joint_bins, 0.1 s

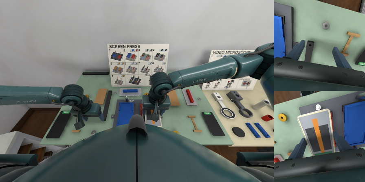R joints 93 30 -107 126 -97 76 -85, 317 -79 110, -1 0 -100, 0 100 0, 76. L joints 90 62 -116 133 -109 71 -106, 306 228 64, 0 0 -100, 0 100 0, 79. Torso joints 390. Base. Head 0 50. Camera 106 0 533, 64 0 -77, 0 -100 0

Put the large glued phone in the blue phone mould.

127 113 132 117 132 130 132 166 129 146 126 126 128 127 109 183 128 128 128 128 128 128
